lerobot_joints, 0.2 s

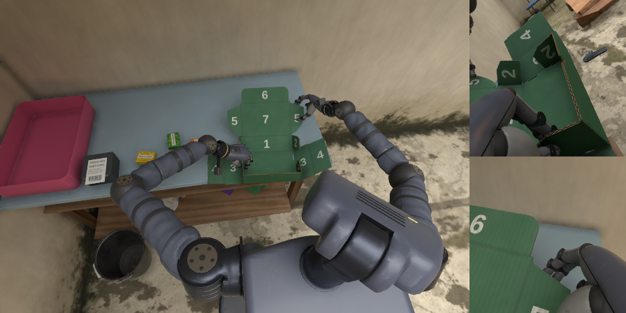R joints 59 33 -57 66 74 -38 29, 731 -148 113, 11 59 -80, 99 1 14, 62, tips 15 8 124, 24 85 125, 6 86 125, -10 40 66, -21 39 59. L joints 74 48 -95 95 115 -40 -55, 504 107 46, 2 -16 -99, -13 98 -16, 0, tips 14 -39 124, 24 -48 125, 7 -53 126, -10 -43 56, -22 -41 51. Torso joints 658. Base. Camera -15 152 972, 52 -1 -85, -5 -100 -2
{"right_j1.pos": 59.3, "right_j2.pos": 33.0, "right_j3.pos": -56.9, "right_j4.pos": 66.2, "right_j5.pos": 74.0, "right_j6.pos": -37.7, "right_j7.pos": 28.5, "right_grip.pos": 65, "right_thumb_x.pos": 15.5, "right_thumb_y.pos": 8.3, "right_thumb_z.pos": 124.0, "right_index_x.pos": 23.5, "right_index_y.pos": 85.4, "right_index_z.pos": 125.2, "right_middle_x.pos": 6.4, "right_middle_y.pos": 85.6, "right_middle_z.pos": 125.2, "right_ring_x.pos": -9.9, "right_ring_y.pos": 40.1, "right_ring_z.pos": 65.7, "right_little_x.pos": -20.9, "right_little_y.pos": 38.9, "right_little_z.pos": 59.2, "left_j1.pos": 73.7, "left_j2.pos": 47.8, "left_j3.pos": -95.1, "left_j4.pos": 95.2, "left_j5.pos": 115.3, "left_j6.pos": -39.5, "left_j7.pos": -55.2, "left_grip.pos": 0, "left_thumb_x.pos": 13.8, "left_thumb_y.pos": -39.5, "left_thumb_z.pos": 123.5, "left_index_x.pos": 24.1, "left_index_y.pos": -48.4, "left_index_z.pos": 125.1, "left_middle_x.pos": 6.9, "left_middle_y.pos": -53.1, "left_middle_z.pos": 125.5, "left_ring_x.pos": -10.0, "left_ring_y.pos": -42.9, "left_ring_z.pos": 55.9, "left_little_x.pos": -21.7, "left_little_y.pos": -41.5, "left_little_z.pos": 51.1, "t1.pos": 658.0, "forward.pos": 0.0, "left.pos": 0.0, "turn_left.pos": 0.0}

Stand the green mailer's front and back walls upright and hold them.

{"right_j1.pos": 55.9, "right_j2.pos": 39.0, "right_j3.pos": -56.2, "right_j4.pos": 79.1, "right_j5.pos": 65.4, "right_j6.pos": -34.2, "right_j7.pos": 37.6, "right_grip.pos": 65, "right_thumb_x.pos": 15.8, "right_thumb_y.pos": 8.8, "right_thumb_z.pos": 124.0, "right_index_x.pos": 23.5, "right_index_y.pos": 85.1, "right_index_z.pos": 125.2, "right_middle_x.pos": 6.5, "right_middle_y.pos": 86.2, "right_middle_z.pos": 124.7, "right_ring_x.pos": -9.9, "right_ring_y.pos": 40.1, "right_ring_z.pos": 65.4, "right_little_x.pos": -20.6, "right_little_y.pos": 38.9, "right_little_z.pos": 59.1, "left_j1.pos": 72.9, "left_j2.pos": 47.6, "left_j3.pos": -95.4, "left_j4.pos": 94.7, "left_j5.pos": 115.2, "left_j6.pos": -39.1, "left_j7.pos": -55.8, "left_grip.pos": 0, "left_thumb_x.pos": 25.1, "left_thumb_y.pos": -71.2, "left_thumb_z.pos": 106.8, "left_index_x.pos": 17.6, "left_index_y.pos": -31.6, "left_index_z.pos": 117.5, "left_middle_x.pos": 4.1, "left_middle_y.pos": -33.1, "left_middle_z.pos": 112.6, "left_ring_x.pos": -10.4, "left_ring_y.pos": -42.4, "left_ring_z.pos": 56.0, "left_little_x.pos": -21.0, "left_little_y.pos": -40.6, "left_little_z.pos": 51.8, "t1.pos": 657.5, "forward.pos": 0.0, "left.pos": 0.0, "turn_left.pos": 0.0}
